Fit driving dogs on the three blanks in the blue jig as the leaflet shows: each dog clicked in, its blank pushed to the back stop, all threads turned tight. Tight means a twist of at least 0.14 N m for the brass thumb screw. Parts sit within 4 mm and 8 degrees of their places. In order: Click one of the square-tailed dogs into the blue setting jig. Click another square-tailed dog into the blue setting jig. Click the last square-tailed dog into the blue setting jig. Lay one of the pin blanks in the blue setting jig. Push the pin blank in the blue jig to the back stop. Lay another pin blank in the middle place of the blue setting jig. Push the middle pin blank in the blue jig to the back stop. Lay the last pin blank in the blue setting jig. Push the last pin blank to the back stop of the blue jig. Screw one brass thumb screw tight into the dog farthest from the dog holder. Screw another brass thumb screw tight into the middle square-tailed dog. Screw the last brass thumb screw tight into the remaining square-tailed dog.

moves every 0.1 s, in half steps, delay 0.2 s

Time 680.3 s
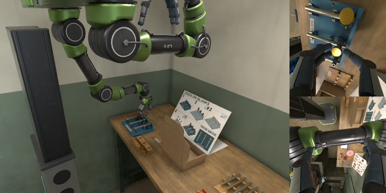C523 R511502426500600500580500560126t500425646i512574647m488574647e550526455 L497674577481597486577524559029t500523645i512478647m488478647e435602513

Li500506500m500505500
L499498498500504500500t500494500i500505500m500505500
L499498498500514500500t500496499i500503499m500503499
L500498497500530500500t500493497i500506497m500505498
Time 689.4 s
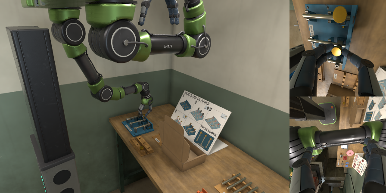C523 R512502426500600500580500560126t500425646i512574647m488574647e550526455 L497674577477597493592525530018t500518644i512483646m488484646e435602514

L500496493499650498500t500487495i500511496m500509497
L497498492499650498500t500485495i500512496m500510497
L497498492499650498500
L495498494499650498500t500486495m500510496
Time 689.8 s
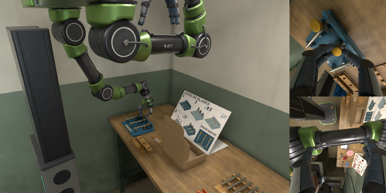C523 R511502426500600500580500560126t500425646i512574647m488574647e550526455 L497674576478597513584525452017t500518645i512483647m488485646e436601515

L495498496497650500500m500511496
L495498496498650501500
L494496499498650501500
L494496499498650501500
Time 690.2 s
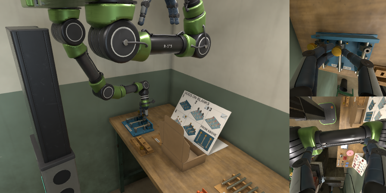C523 R511502426500600500580500560126t500425646i512574647m488574647e550526455 L496674576493597524528525407017t500517645i512483647m488485646e437600516

L496496501498650501500
L496498501500650503500
L497498502500652503500
L497498502501652502500
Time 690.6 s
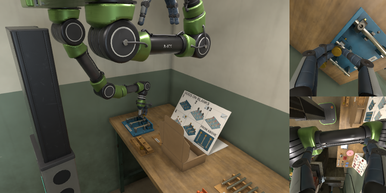C523 R511502426500600500580500560126t500425646i512574647m488574647e550526455 L496674577516597519440525424017t500518645i512483647m488485646e439599518

L500498503501652502500
L500498503502650503500
L500498503502650503500
L501498502504652502500
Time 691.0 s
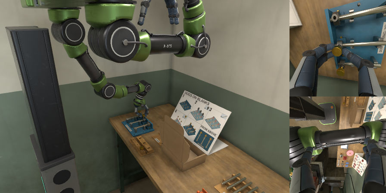C523 R511502427500600500580500560126t500425646i512574647m488574647e550526455 L496674577525597500403525496017t500518645i512484647m488485646e439599517

L503498500503652500500
L503498500503652500500
L504498499503652500500
L504498499504650499500
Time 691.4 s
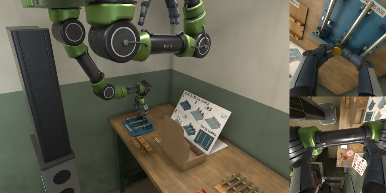C523 R511502427500600500580500560126t500425646i512574647m488574647e550526455 L496674578518597483427525564017t500519645i512484647m488486646e438600516

L506498498503650498500
L505498496503648498500m500508497
L505498496503632498500
L503498498503608498500
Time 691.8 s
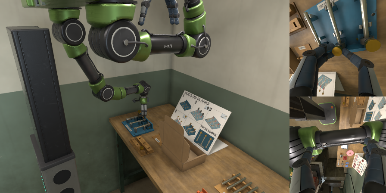C523 R511502426500600500580500560126t500425646i512574647m488574647e550526455 L497674578497597475511525596017t500519645i512484647m488486646e436602514

L502498499503570498500
hold
Lt500490496i500508497m500506498
hold
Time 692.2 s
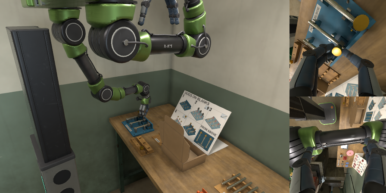C523 R511502426500600500580500560126t500425646i512574647m488574647e550526455 L497674577486597480554524581017t500518645i512483647m488485646e435602513

hold
Lt500490497i500509497
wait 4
L497500500t500495499i500505499m500503499
L497500500500494500500t500501500i500501500m500501500
L496500498500470500500t500502500i500499500m500499500
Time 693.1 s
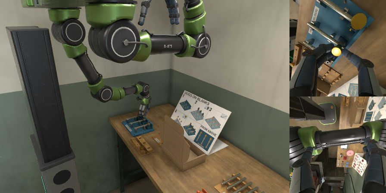C523 R511502426500600500580500560126t500425646i512574647m488574647e550526455 L497674578486597481556523579017t500518645i512483647m488484647e435602513

L494500499500442500500t500503500i500497500m500497500
L493500500500406500500t500503500i500496500m500496500
L493498500500380500500t500503500i500496500
L493498500500364500500
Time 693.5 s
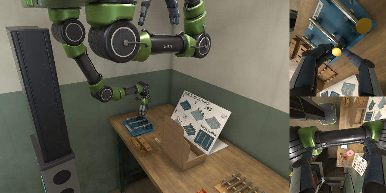C523 R511502426500600500580500560126t500425646i512574647m488574647e550526455 L497675577492597477532524592023t500521645i512480647m488482647e435602513

L493498498500356500500t500501500m500497500
L493498498501354502500
L493498498501354502500
L495498496501354502500
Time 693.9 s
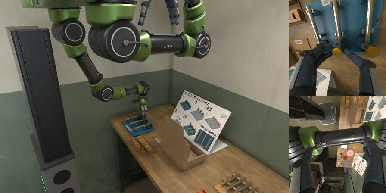C523 R511502426500600500580500560126t500425646i512574647m488574647e550526455 L496675577511597478457525587028t500523645i512478647m488478647e437601514

L494498495501354502500
L495498494501354502500
L497498492498354501500t500501500
L498498494498354501500
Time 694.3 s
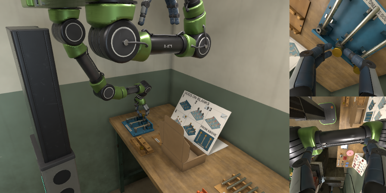C523 R511502426500600500580500560126t500425646i512574647m488574647e550526455 L496675577523597492410525535029t500523645i512478647m488478647e438600515

L498496494498354501500
L498498494498354501500
L500498493498354501500
L501498494498354501500
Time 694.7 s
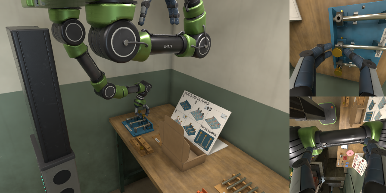C523 R511502426500600500580500560126t500425646i512574647m488574647e550526455 L496675576520597514419525447029t500524645i512478647m488478647e439599517

L502498496497354500500
L502498496499354498500
L502498496499354498500
L503498498499354498500
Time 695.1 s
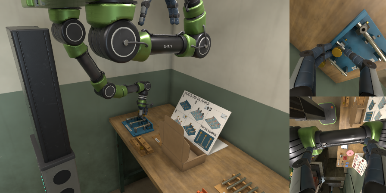C523 R511502426500600500580500560126t500425646i512574647m488574647e550526455 L497675576504597524485525404029t500524645i512478647m488478647e439599518

L504498499499352498500
L503498500499352498500
L503498500499354498500
L501498502499354498500
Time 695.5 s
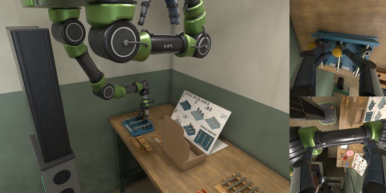C523 R511502426500600500580500560126t500425646i512574647m488574647e550526455 L497675577486597521553525419029t500524645i512478647m488478647e437600517

L501498502499354498500
L500498503500354497500
L500498503502358499500
L500498503502374499500
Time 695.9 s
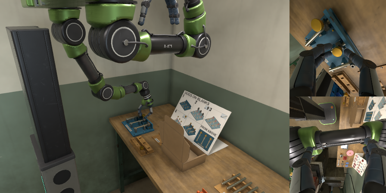C523 R511502426500600500580500560126t500425646i512574647m488574647e550526455 L497675577475597500597525496029t500524645i512478647m488478647e435601515

L501498502502396499500
L500498500503432498500
L500498500502464499500
hold
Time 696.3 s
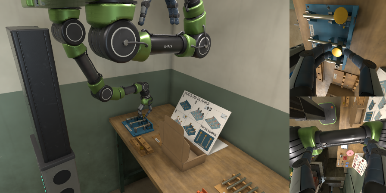C523 R511502426500600500580500560126t500425646i512574647m488574647e550526455 L497674577480597486581524554029t500524645i512478647m488478647e435602514

hold
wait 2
Lt500495500i500506499m500506499
hold
L499498498500502500500i500506500m500505500
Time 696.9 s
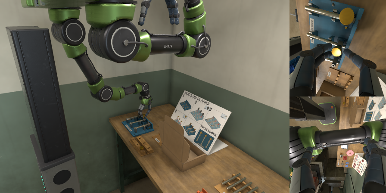C523 R511502426500600500580500560126t500425646i512574647m488574647e550526455 L497674577481597485577524559029t500524645i512478647m488478647e435602513

L499498498500504500500t500495500i500505500m500504500
L500498497500514500500t500498499i500502499m500501499
L499500496500530500500t500493497i500506497m500505498
L501500494500568500500t500487495i500510496m500509497
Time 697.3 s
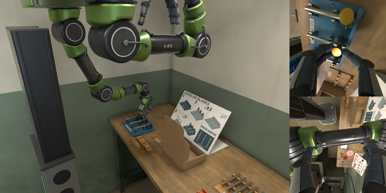C523 R511502426500600500580500560126t500425646i512574647m488574647e550526455 L497674577481597486578524558020t500519646i512482647m488482647e435602513

L500498493500606500500t500486495i500511496m500510497
L498498491500634500500i500511496m500510497
L498498491499646498500i500511496
L498498491499650498500
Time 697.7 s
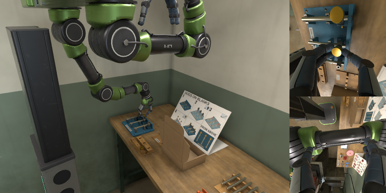C523 R512502426500600500580500560126t500425646i512574647m488574647e550526455 L497675577476597495594525521017t500518645i512483646m488484646e435602514

L497498492499650498500
L495498494499650498500
L495498494499650498500
L494498495497650500500
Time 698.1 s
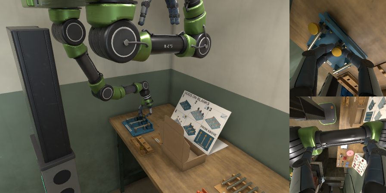C523 R511502426500600500580500560126t500425646i512574647m488574647e550526455 L497675577478597513584525452017t500518645i512484646m488484646e436601515

L494498495497650500500
L493498498498650501500
L493498498498650501500
L494496499498650501500
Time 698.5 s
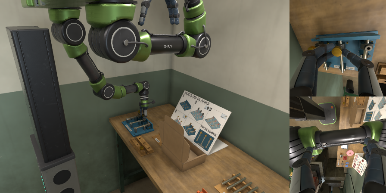C523 R511502426500600500580500560126t500425646i512574647m488574647e550526455 L496675576496597524518525405017t500518645i512484646m488484646e437600517

L493498500498650501500
L494498502498650501500
L496498501500650503500
L497498502501650502500
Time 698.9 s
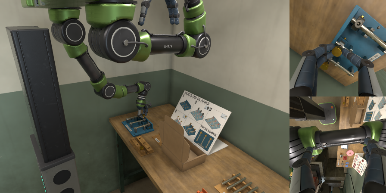C523 R511502426500600500580500560126t500425646i512574647m488574647e550526455 L496675577516597519439525424017t500518645i512484646m488484646e439599518

L498498504501650502500
L500498503501650502500
L500498503503652500500
L501498502503652500500
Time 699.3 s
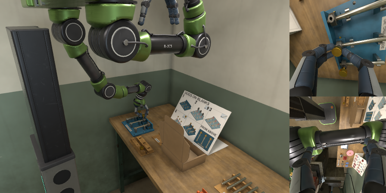C523 R511502426500600500580500560126t500425646i512574647m488574647e550526455 L496675577524597498403525507017t500518645i512484646m488484646e439600517

L503498500503652500500
L503498500503650500500
L504498499502650499500
L506498498502650499500
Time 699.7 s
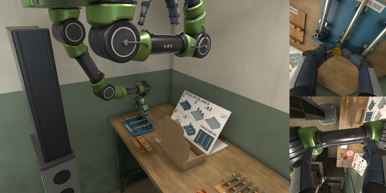C523 R511502426500600500580500560126t500425646i512574647m488574647e550526455 L496675578516597481434525571017t500518645i512484646m488484646e438601515

L506498498502648496500
L505498496502632496500
L503498498502608496500
L503498498502570496500
